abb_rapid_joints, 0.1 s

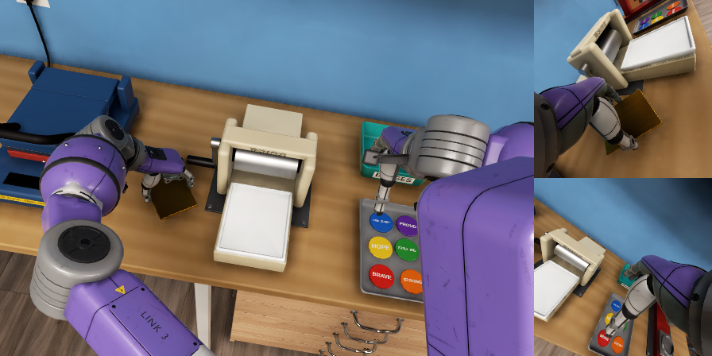R joints 144 13 -82 99 -103 97 -95, 492 65 292, 0 0 -100, 100 0 0, 96, tips 15 -12 123, 21 106 124, 4 106 125, -13 107 122. L joints -47 118 53 55 150 -62 -83, 557 450 48, 0 0 -100, -58 82 0, 55, tips 15 0 124, 15 -96 125, 6 -44 70, -10 -41 62. Torso joints 363. Camera 54 255 820, 60 -1 -80, 13 -99 11
T_ROB_R: MoveAbsJ [144.3,12.8,-81.7,99.4,-102.6,97.1,-95.1], vmax, fine, tool0;
T_ROB_R: g_MoveTo 96.0;
T_ROB_R: Set_thumb [14.9,-12.0,123.1];
T_ROB_R: Set_index [21.1,105.6,124.2];
T_ROB_R: Set_middle [3.9,106.3,125.3];
T_ROB_R: Set_ring [-12.6,106.7,121.6];
T_ROB_L: MoveAbsJ [-47.1,117.8,53.2,54.7,149.6,-62.3,-83.1], vmax, fine, tool0;
T_ROB_L: g_MoveTo 55.0;
T_ROB_L: Set_thumb [15.1,0.3,124.3];
T_ROB_L: Set_index [15.1,-95.6,125.0];
T_ROB_L: Set_middle [5.9,-43.8,69.8];
T_ROB_L: Set_ring [-9.7,-41.0,61.8];
Set_torso [362.7];

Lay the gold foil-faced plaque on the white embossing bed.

T_ROB_L: MoveAbsJ [-38.2,111.9,50.5,68.5,142.8,-60.0,-75.9], vmax, fine, tool0;
T_ROB_L: g_MoveTo 40.1;
T_ROB_L: Set_thumb [15.1,-5.7,124.9];
T_ROB_L: Set_index [15.2,-90.2,125.8];
T_ROB_L: Set_middle [5.9,-43.8,69.7];
T_ROB_L: Set_ring [-9.7,-41.0,61.7];
